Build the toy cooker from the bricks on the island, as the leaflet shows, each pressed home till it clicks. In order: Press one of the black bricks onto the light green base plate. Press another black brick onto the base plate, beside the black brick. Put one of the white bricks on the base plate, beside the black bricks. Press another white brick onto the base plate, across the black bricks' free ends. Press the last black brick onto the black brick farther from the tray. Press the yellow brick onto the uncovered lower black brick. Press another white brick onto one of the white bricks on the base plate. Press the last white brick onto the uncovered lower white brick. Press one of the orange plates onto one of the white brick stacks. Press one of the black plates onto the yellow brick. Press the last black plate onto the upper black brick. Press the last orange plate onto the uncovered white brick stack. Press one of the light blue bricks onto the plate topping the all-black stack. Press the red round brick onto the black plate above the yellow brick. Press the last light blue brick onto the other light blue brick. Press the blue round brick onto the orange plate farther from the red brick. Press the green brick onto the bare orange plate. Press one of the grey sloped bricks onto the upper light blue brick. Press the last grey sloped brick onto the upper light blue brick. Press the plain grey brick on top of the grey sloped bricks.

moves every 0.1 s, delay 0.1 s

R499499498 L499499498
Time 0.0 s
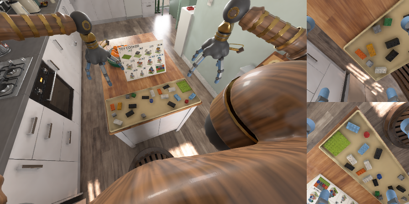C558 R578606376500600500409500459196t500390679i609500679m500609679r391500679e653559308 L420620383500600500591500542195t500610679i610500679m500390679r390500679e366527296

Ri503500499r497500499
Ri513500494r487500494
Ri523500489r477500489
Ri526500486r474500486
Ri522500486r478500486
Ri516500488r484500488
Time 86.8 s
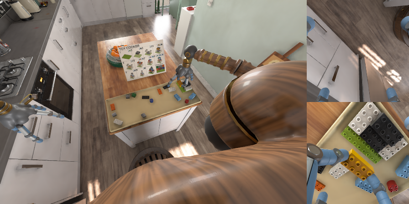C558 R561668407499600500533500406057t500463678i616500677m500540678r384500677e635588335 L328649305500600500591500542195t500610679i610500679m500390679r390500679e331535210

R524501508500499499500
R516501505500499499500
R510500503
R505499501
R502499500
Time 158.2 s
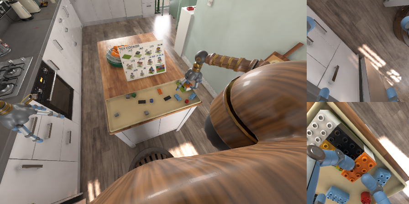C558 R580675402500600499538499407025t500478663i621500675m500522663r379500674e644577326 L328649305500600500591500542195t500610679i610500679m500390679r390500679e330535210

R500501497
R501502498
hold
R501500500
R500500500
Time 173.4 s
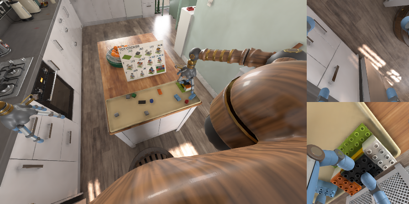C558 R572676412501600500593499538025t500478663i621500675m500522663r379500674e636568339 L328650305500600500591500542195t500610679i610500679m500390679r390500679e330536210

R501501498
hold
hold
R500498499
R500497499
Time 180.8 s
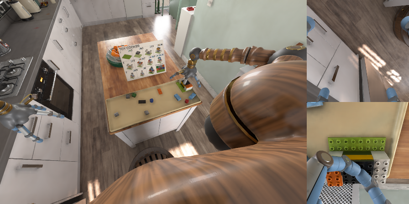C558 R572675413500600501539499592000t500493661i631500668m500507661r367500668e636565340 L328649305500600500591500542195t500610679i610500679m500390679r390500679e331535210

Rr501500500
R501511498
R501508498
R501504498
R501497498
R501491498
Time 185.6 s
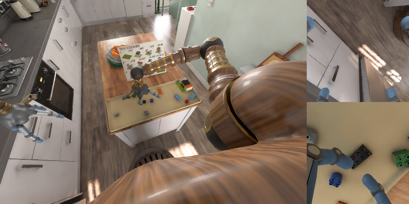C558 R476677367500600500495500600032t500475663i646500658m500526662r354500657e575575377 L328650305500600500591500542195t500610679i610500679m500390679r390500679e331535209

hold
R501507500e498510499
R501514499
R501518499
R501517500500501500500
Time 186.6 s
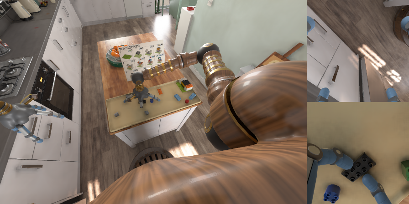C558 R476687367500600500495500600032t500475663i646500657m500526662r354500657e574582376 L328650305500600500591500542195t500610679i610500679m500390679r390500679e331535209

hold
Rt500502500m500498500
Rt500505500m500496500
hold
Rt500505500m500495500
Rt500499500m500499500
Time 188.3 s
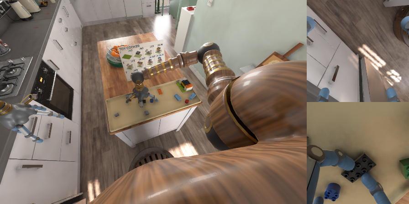C558 R476685367500600500495500600025t500478663i627500671m500523663r373500671e574581376 L328650305500600500591500542195t500610679i610500679m500390679r390500679e331535209

R524479510500507501500
R538487517499512501500e541494489
R545492520499515502500e547498484
R547494521499515502500e545497482
R548495521499515501500e542495481
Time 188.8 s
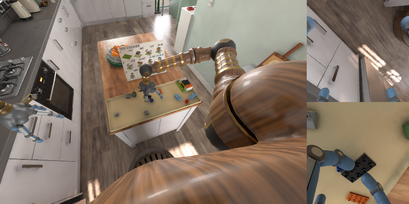C558 R490676374498600499512501599025t500478663i621500675m500523663r379500674e591575371 L328650305500600500591500542195t500610679i610500679m500390679r390500679e331535209

R547495521499516501500e539495480
R546494522499516501500e539495478
R547495521499515501500e534496478
R548495521499515500500e532495478
R548495521499516500500e529496478
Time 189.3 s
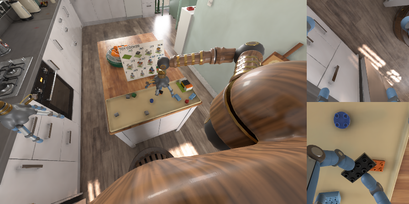C558 R515673386495600498540504591025t500478663i621500675m500523663r379500674e614572359 L328650305500600500591500542195t500610679i610500679m500390679r390500679e331535209

R547495522498516501500e527496478
R546495522498515501500e524497479
R546494521499515501500e522498479
R546494521499515500500e520498480
R547495521499515500500e516497483
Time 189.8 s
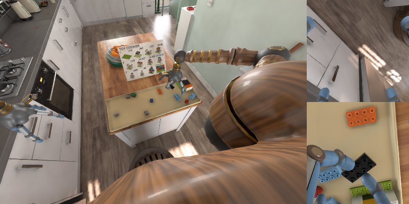C558 R540671397492600497565507576025t500478663i621500675m500523663r379500674e630570346 L328649305500600500591500542195t500610679i610500679m500390679r390500679e331535209

R547495521498515501500e514499484
R546495521498515501500
R544497520499515500500
R540500518499514500500
R535504515499512500500
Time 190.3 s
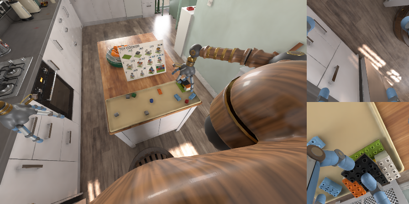C558 R565669409490599496584511553025t500478663i621500675m500523663r379500674e638569336 L328650305500600500591500542195t500610679i610500679m500390679r390500679e330535210

R528507512499509500500
R521508509499507500500
R515507506500505500500
R510504503500503499500
R504501500
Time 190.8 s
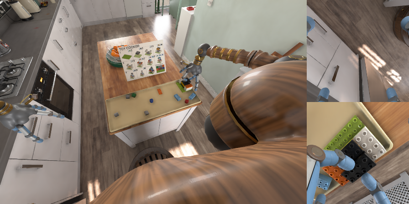C558 R579672416488599495591513539025t500478663i621500675m500523663r379500674e639572334 L328650305500600500591500542195t500610679i610500679m500390679r390500679e330535210

hold
R500499499
hold
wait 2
R499499499
hold
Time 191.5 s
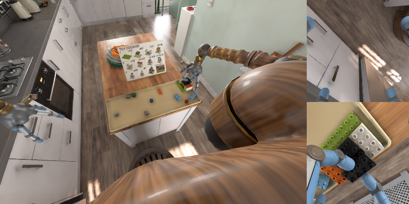C558 R580673416489599495592512538025t500478663i621500675m500523663r379500674e639572334 L328650305500600500591500542195t500610679i610500679m500390679r390500679e330535210

R499499499
hold
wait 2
R499503497500500501500
R498506495500500502500
R498505495
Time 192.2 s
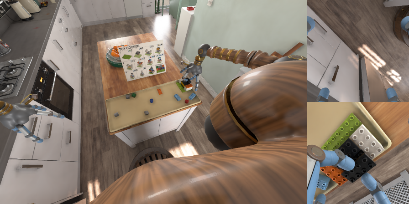C558 R580673416488599495592513538025t500478663i621500675m500523663r379500674e639572334 L328650305500600500591500542195t500610679i610500679m500390679r390500679e331535210

R499501496
R500500497
R500500498
R500500499t500504497m500496498r500500501
hold
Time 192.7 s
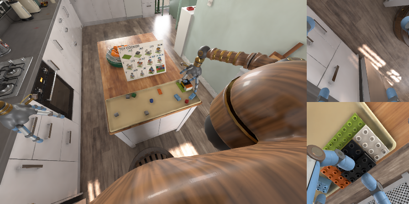C558 R579675415487599495592514538025t500478663i621500675m500523663r379500674e640573333 L328650305500600500591500542195t500610679i610500679m500390679r390500679e330535210

hold
Rt500502499m500498499r501500500
Rt500500501m500500499r500500499
Rt500499500m500501499r500500499
Rt500498500m500502500
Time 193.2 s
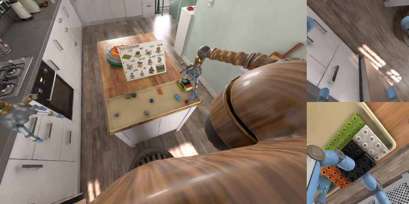C558 R579675415487599495592514538025t500479663i621500675m500523663r379500675e640574333 L328650305500600500591500542195t500610679i610500679m500390679r390500679e330535210

Rt500497500m500503500
Rt500493500i512500493m500506500r489500494
Ri516500490r486500492
Ri519500487m500503500r481500488
Ri513500490r485500489
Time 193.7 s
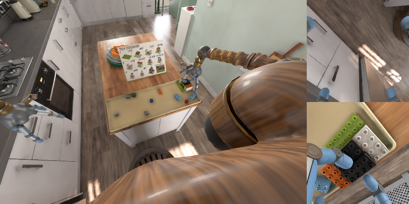C558 R579675415487599495592514538036t500472663i630500670m500528662r371500670e640574333 L328650305500600500591500542195t500610679i610500679m500390679r390500679e330535210

Ri510500492
Ri506500495r494500495
hold
R500498499i501500499
Rr499500499
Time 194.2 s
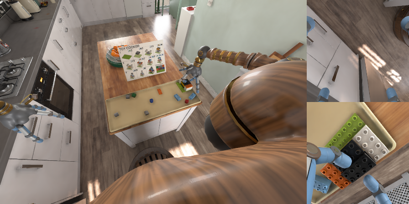C558 R579675415487599495592514538039t500471663i645500658m500529663r355500658e640574333 L328650305500600500591500542195t500610679i610500679m500390679r390500679e330535210

R500498499
R500497499
R500497499
hold
hold
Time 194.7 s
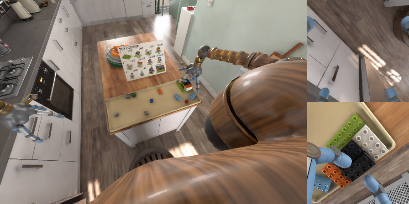C558 R579674415487599495592514538039t500471663i646500658m500529663r354500657e640573333 L328650305500600500591500542195t500610679i610500679m500390679r390500679e330535210

R500493499
R500486499501499500500t500501500
R500482498502493500500
R500484498502486499500t500503500m500498501
R500490499503480497500t500501499m500498499r500500501
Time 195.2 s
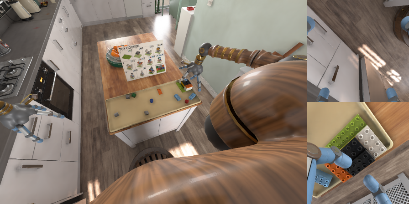C558 R579669415488599496589513545038t500472663i646500658m500529663r354500657e641570332 L328650305500600500591500542195t500610679i610500679m500390679r390500679e330535210

R499497499504476497500t500502499i495500504m500497499r504500503
R499501499503479497500t500504500i500500499m500496500r500500501
R500501499502484497500i501500499m500496501
R500501499502486498500t500504501m500496501
R500500498501487498500t500505500m500493500r499500499
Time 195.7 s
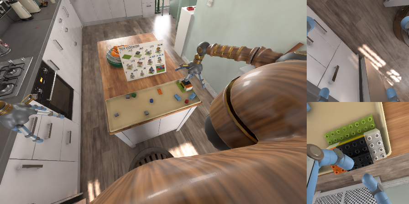C558 R579668415494600498567505574028t500477663i645500658m500524663r355500658e640567334 L328650305500600500591500542195t500610679i610500679m500390679r390500679e331535210

R500500498501488498500t500505500
R500501499501489499500t500505500m500494500
R500502499501491499500t500505500m500495500e497504504
R500502499501492498500t500505500m500495500
R500502499501492499500t500505500m500494500
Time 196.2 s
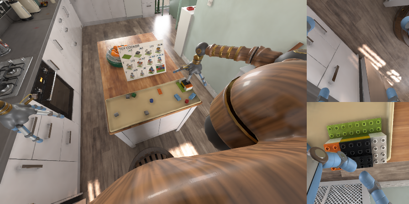C558 R579668415497600499550502587013t500484663i646500657m500517663r354500657e639566335 L328649305500600500591500542195t500610679i610500679m500390679r390500679e331535210

R500502499501493499500t500505500m500494500
R500503499500495499500t500505500m500494500
R500502499500496499500t500505500m500494499
R500501499t500503500m500498499
R500500499501498500500t500502498i497500503m500496497r503500503
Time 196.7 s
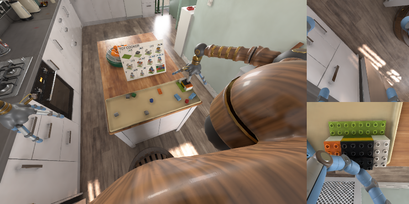C558 R579670415499600499540501592000t500491663i646500657m500509664r354500657e639566336 L328649305500600500591500542195t500610679i610500679m500390679r390500679e331535209

R500500499t500502498i493500506m500496497r506500505
Ri492500506r508500506
Ri494500505m500496498r508500506
Ri494500505r507500505
Ri494500504
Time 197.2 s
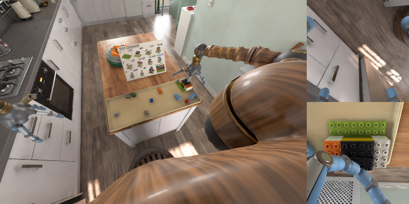C558 R579670415499600500539500592000t500492663i638500664m500508663r362500664e639566335 L328649305500600500591500542195t500610679i610500679m500390679r390500679e331535210

R500502498i496500503r505500504
R500505498500500499500
R501506498i498500501
R501506499i498500501
R501507499m500497498
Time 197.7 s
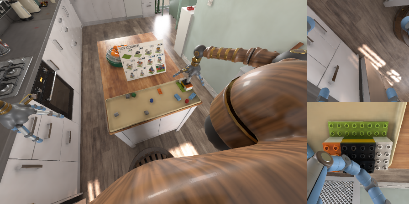C558 R579673415500600500539500592000t500492663i633500668m500508663r368500668e638567336 L328649305500600500591500542195t500610679i610500679m500390679r390500679e331535210

R500508499t500501499
R500510499
R500512499t500502500
R500513499
R501512498
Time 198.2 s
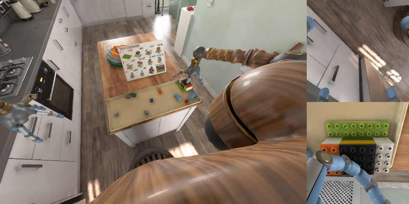C558 R579675416500600500539499592000t500492661i632500668m499507661r368500669e638568337 L328649305500600500591500542195t500610679i610500679m500390679r390500679e331535211

hold
hold
R501506499
R501501499
R500495499
R500487498
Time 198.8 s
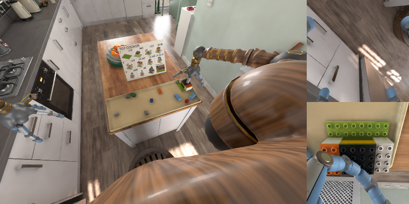C558 R579674415500600500539500592000t500492662i632500668m500508662r368500669e638568337 L328649305500600500591500542195t500610679i610500679m500390679r390500679e331535210

R501478498
R501474498
R499483498
R500494499
hold
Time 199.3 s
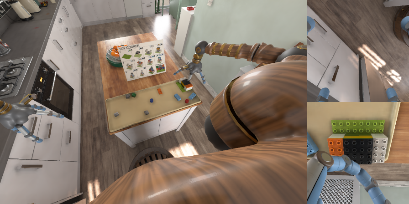C558 R579665415500600500539500592000t500492663i632500668m500508663r368500669e639562335 L328649305500600500591500542195t500610679i610500679m500390679r390500679e331535210

R500500499
hold
R496500497500502500500t500500499i503500498m500499498r497500497
R490500496500504500500t500499499i510500493m500500499r490500493e496507505
R482502494500507500500t500492500i513500490m500508500r486500490e495507506
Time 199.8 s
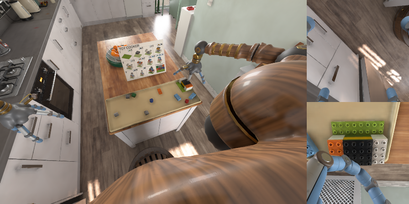C558 R578666414500600500541500591000t500492663i633500667m500508663r367500668e639562335 L328649305500600500591500542195t500610679i610500679m500390679r390500679e331535210

R475504492500510500500t500497500i511500491m500503500r489500491
R467505489500513500500t500493500m500507500
R460506487500515500500t500498500m500503500r497500498
R457505486500517500500t500493500m500508500r495500496
R455506485500517501500t500498500m500503500
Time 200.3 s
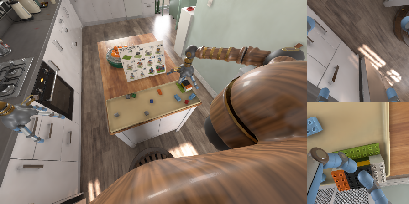C558 R561671409500600500561500579011t500484663i646500658m500515662r356500660e634568341 L328651305500600500591500542195t500610679i610500679m500390679r390500679e330536210

R455507484500517501500t500493500m500507500r499500499
R455507485500518500500t500493500m500508500
R455507485500518500500t500493500r499500499e478516520
R455507485500518500500
R456506485500517501500
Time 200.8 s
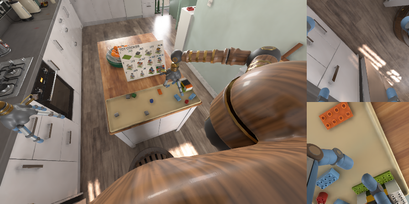C558 R536673402500600500584500554031t500475663i646500657m500525662r356500659e624572351 L328650305500600500591500542195t500610679i610500679m500390679r390500679e331535210

R459505487501516501500
R466505488500513500500
R473504490500510500500
R482503493500508501500
R489501496500505501500
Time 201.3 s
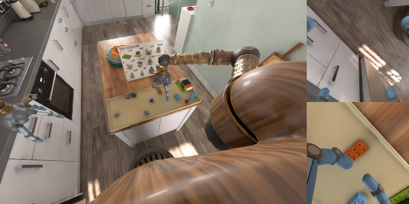C558 R517676396500600500595500531032t500474663i646500657m500526662r355500659e612578360 L328650305500600500591500542195t500610679i610500679m500390679r390500679e331535209

R495500498
hold
hold
hold
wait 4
R501507500
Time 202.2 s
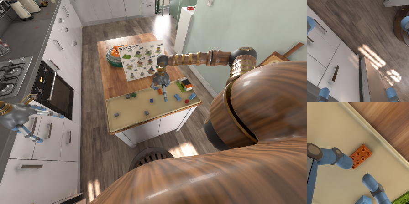C558 R515676395500600500596500529032t500474663i646500657m500526662r355500659e610579361 L328650305500600500591500542195t500610679i610500679m500390679r390500679e331535209

R501515500501501500500e496513500
R501518499
R501517499
R501514500
R501511499
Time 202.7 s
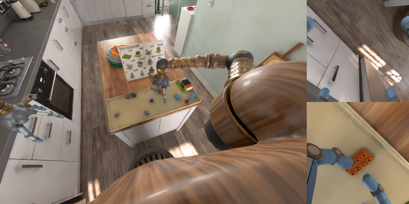C558 R515684395500600500596500528032t500474663i646500657m500526662r355500659e609583360 L328649305500600500591500542195t500610679i610500679m500390679r390500679e331535209

R501507499
R501504499
hold
R501500500
Rt500503500m500498500r499500499
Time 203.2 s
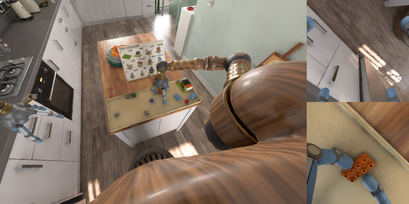C558 R515687395500600500596500528032t500474663i646500657m500526662r355500659e609586360 L328649305500600500591500542195t500610679i610500679m500390679r390500679e331535209

Rt500505500m500496500
Rm500496500
Rt500505500m500495500
Rt500502500m500499500r498500498
Rt500501499i498500502m500497498r499500499
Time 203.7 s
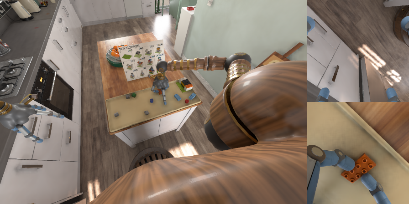C558 R515687396500600501596500528025t500479663i646500657m500523663r356500660e609586360 L328649305500600500591500542195t500610679i610500679m500390679r390500679e331535209

Rt500503497i493500506m500495496r503500502
Rr506500505
Rt500504498i492500506m500494497r507500505
Ri492500506r504500503
Ri492500506r503500502
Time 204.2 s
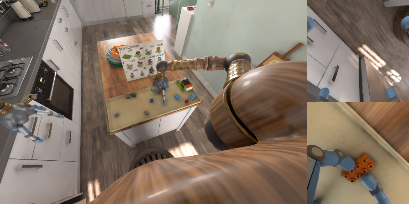C558 R515687395500600500596500528025t500479663i638500664m500523663r365500667e609586360 L328649305500600500591500542195t500610679i610500679m500390679r390500679e331535209

R500499499i492500505
R500495500t500504497i492500505
R501489500i492500505
R503481500500502500500i492500505
R507475502500505500500
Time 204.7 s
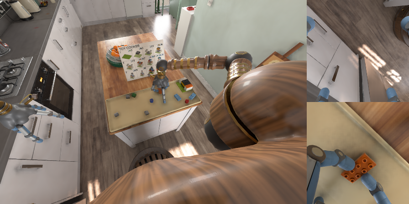C558 R515684396500600500596500527025t500479663i626500672m500523663r371500671e609584361 L328649305500600500591500542195t500610679i610500679m500390679r390500679e331535209

R520478509499514499500
R534484517498524499500e517496489
R541489522498529499500e518500487
R543492523498531498500e516500488
R543493523498532498500
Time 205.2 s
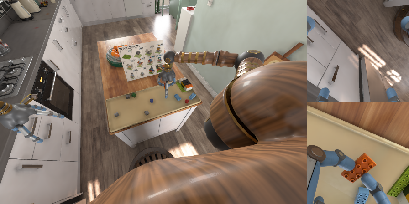C558 R530675404501600498599499490025t500479663i622500675m500523664r371500671e617580356 L328650305500600500591500542195t500610679i610500679m500390679r390500679e331535209

R542492522498532497500
R542492522498531497500
R542492522499531497500
R542492522499530496500
R541493521499529496500
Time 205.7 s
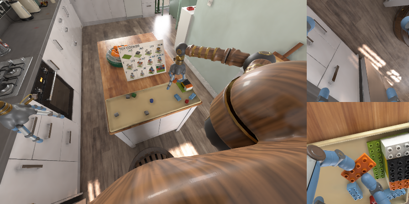C558 R553671416503600492576493435025t500479663i622500675m500523664r371500671e624578350 L328650305500600500591500542195t500610679i610500679m500390679r390500679e331535209

R536495519499527496500
R531497516500523496500
R523502513500517497500e496505503
R517508508500512498500
R509510503500506498500
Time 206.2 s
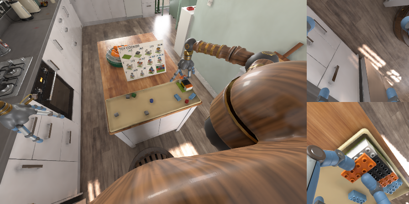C558 R569671425504599489541488409025t500479663i622500675m500523664r371500671e625577349 L328649305500600500591500542195t500610679i610500679m500390679r390500679e331535209

R504508501501502499500
R500504499m500493496r497500498
hold
hold
R500499499
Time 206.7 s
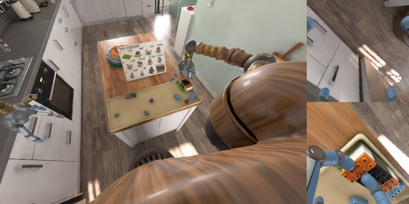C558 R571674426505599489537488408025t500479663i622500675m500523664r370500671e625579349 L328650305500600500591500542195t500610679i610500679m500390679r390500679e331535209

hold
hold
hold
R499499499
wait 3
R501501497
R501503496499499500500
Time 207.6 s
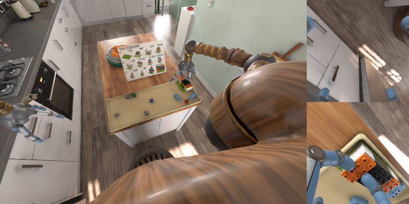C558 R571674426505599489537488408025t500479663i622500675m500523664r370500670e625579349 L328650305500600500591500542195t500610679i610500679m500390679r390500679e331535209

R501503496
hold
R501500498
hold
R500500499
R500500499
